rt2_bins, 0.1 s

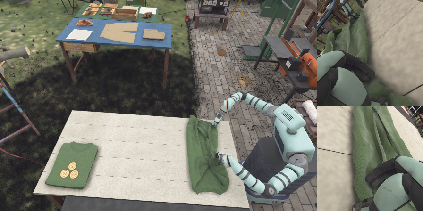R 609 -181 18, 0 0 -100, 70 71 -1, 40, tips 12 13 105, 18 65 105, 3 66 105. L 637 163 25, 0 0 -100, -18 98 0, 41, tips 13 -13 104, 18 -66 105, 4 -66 105. Base. Camera 1108 909 1372, 1 -69 -73, -100 -6 4

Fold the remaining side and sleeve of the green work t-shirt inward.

0 128 128 127 128 128 128 127 128 128 128 128 128 128 128 128 129 128 128 128 128 128 128 125 128 128 128 128 128 128 128 128 128 128 128 128
